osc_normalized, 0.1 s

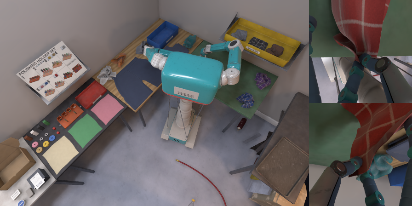R 560 -5 925, 45 31 -84, 28 84 46, 0, tips 0 -6 125, 75 0 122, 0 5 127, -75 0 122. L 316 87 916, 14 -42 -90, 54 -73 42, 0, tips 0 7 125, 75 0 122, 0 -2 126, -83 0 119. Base. Camera -792 -85 2350, 40 22 -89, 35 -93 -8

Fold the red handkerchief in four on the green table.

[-0.016, -0.043, -0.016, -0.001, -0.007, -0.007, 1.00, 0.000, 0.000, 0.000, 0.000, 0.000, 0.000, 0.000, 0.000, 0.000, 0.000, 0.000, 0.000, -0.016, -0.037, -0.017, -0.008, -0.022, -0.024, 1.00, 0.000, 0.000, 0.000, 0.000, 0.000, 0.000, 0.000, 0.000, 0.000, 0.000, 0.000, 0.000, 0.000, 0.000, 0.000]
